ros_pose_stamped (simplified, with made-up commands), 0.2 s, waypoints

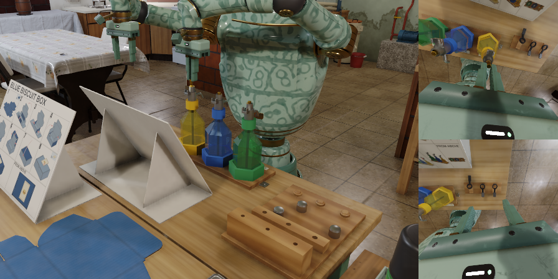R 393 -409 306, 1 0 -100, 0 -100 0, 62. L 381 -131 273, -1 -2 -100, -21 -98 2, 9. Base. Camera 1355 536 590, -77 -48 -42, -53 85 1
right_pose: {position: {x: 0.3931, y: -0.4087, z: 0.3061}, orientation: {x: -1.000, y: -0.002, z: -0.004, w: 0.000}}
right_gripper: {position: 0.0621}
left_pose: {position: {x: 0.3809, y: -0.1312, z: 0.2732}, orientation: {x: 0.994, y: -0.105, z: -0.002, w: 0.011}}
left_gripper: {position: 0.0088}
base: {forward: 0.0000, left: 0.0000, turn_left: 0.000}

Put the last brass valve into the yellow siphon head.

right_pose: {position: {x: 0.3933, y: -0.4085, z: 0.3061}, orientation: {x: -1.000, y: -0.002, z: -0.004, w: 0.000}}
left_pose: {position: {x: 0.3816, y: -0.1316, z: 0.2677}, orientation: {x: 0.994, y: -0.106, z: -0.002, w: 0.011}}
left_gripper: {position: 0.0000}
base: {forward: 0.0001, left: 0.0001, turn_left: 0.000}
